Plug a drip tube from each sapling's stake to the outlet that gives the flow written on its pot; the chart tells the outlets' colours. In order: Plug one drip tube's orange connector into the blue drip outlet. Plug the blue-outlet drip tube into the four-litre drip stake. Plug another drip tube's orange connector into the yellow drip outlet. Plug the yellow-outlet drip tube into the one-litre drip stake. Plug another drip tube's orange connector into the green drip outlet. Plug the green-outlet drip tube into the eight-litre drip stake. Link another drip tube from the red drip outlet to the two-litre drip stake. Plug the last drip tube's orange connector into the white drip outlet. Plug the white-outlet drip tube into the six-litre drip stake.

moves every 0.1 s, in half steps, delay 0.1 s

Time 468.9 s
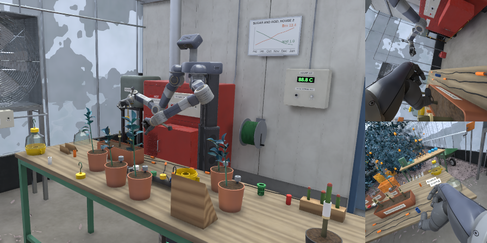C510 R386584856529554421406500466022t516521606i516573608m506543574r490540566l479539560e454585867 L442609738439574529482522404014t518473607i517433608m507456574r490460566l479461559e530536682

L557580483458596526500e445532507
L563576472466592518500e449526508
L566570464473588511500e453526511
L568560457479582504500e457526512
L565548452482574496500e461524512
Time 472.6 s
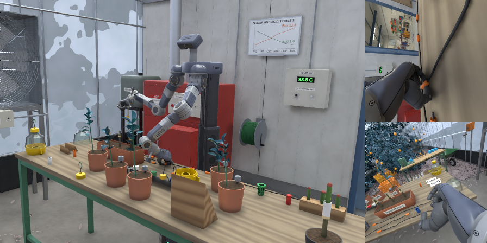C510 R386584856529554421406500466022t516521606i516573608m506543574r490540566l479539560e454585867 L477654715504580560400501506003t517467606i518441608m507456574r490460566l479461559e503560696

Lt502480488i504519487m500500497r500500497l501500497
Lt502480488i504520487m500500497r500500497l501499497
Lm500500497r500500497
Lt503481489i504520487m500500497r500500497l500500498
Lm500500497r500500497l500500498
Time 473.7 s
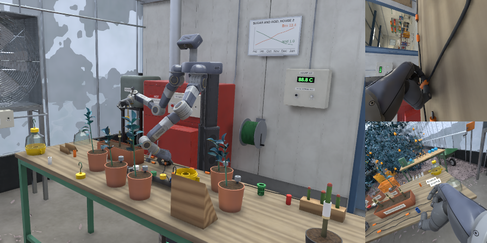C510 R386584856529554421406500466022t516521606i516573608m506543574r490540566l479539560e454585867 L477654716504580560400501506000t517464605i519442607m507456565r490459557l479459552e503560696

Lt500502500i499498500
Lt500503501i500497500
Lt500503500i500497500
hold
Li500497500
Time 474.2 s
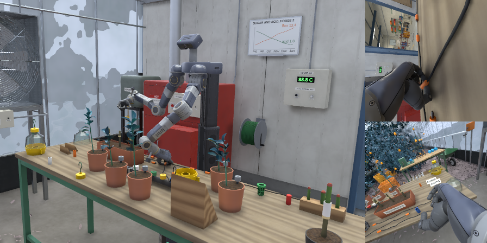C510 R386584856529554421406500466022t516521606i516573608m506543574r490540566l479539560e454585867 L477654715504580560400501506006t517468606i518439607m507456566r490460559l478460553e503560696

L502500500i500498501
Lt500499500
hold
hold
Li499499501
hold
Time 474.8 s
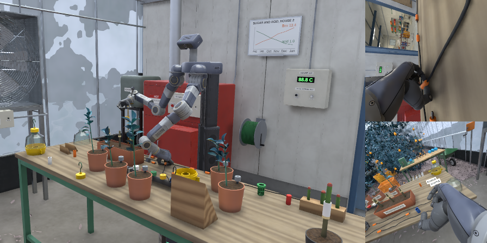C510 R386584856529554421406500466022t516521606i516573608m506543574r490540566l479539560e454585867 L477654715504580560400501506006t517468605i518438607m507456566r490460559l478460553e503560696

hold
Lt500496501i500504501m499501508r500500508l501501506
hold
hold
Lt501499499i501502499
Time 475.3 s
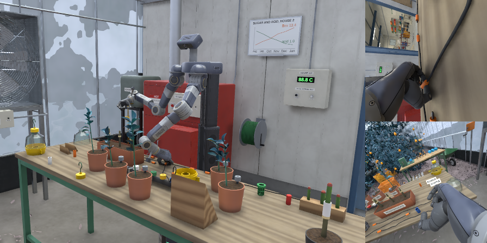C510 R386584856529554421406500466022t516521606i516573608m506543574r490540566l479539560e454585867 L477654715504580560400501506002t517465607i518440608m506457574r490460566l479462559e503560696

L500502502t502490494i502510494m500499498r500499498l500499499
Lt503483489i504517489m501500497r500500497l500500497
Lt503480487i504519487l501500497
Lt502481489i504520488m500500497r500500497l501500497
Lt502483491i504518490m500500497r500500497
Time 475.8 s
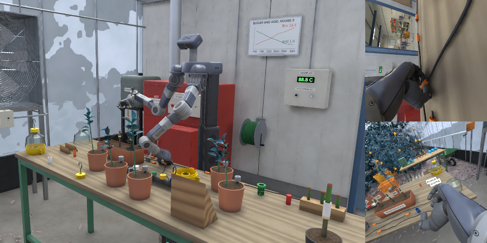C510 R386584856529554421406500466022t516521606i516573608m506543574r490540566l479539560e454585867 L477654715504580560400501506000t518463604i518441607m507457571r491460563l479461556e503560696

Lt501486493i503516491m500500497l500500498
Lt502484491i504518489m500500497r499500497l500500498
Lt501490495i502511494m500500499r500500499l500500499
Lt500499500i500502500m500500501r500500501l500500501
Lt500501500i500499500m500500502
